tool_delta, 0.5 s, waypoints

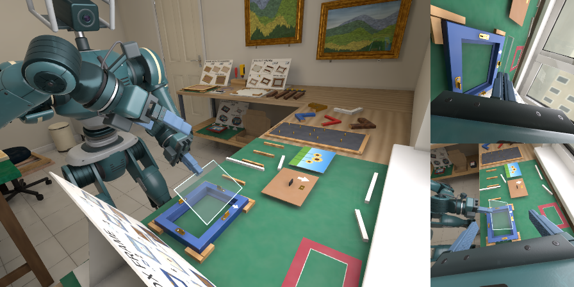R -119 154 439, 49 67 56, 79 -7 -61, 110. L -85 361 591, 63 57 -53, 44 -82 -35, 1. Base. Camera 496, -4 42 91, 100 9 0

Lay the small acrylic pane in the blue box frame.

R501501499 L477499502507500500499 B500500500
